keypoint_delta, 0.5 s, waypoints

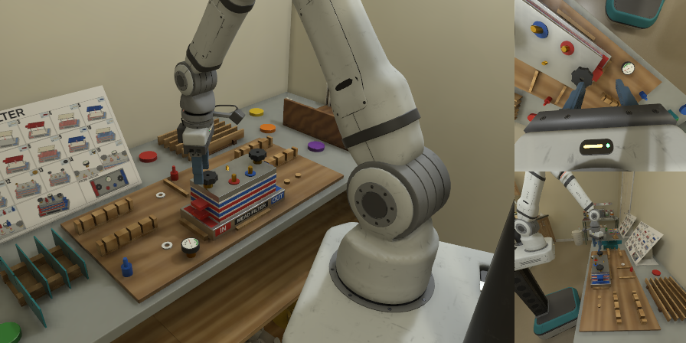R -121 518 884, 0 100 1, -8 1 -100, 57. Base. Camera 703, 1 50 86, 100 -1 0

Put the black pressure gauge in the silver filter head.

R491509467473500496528500502
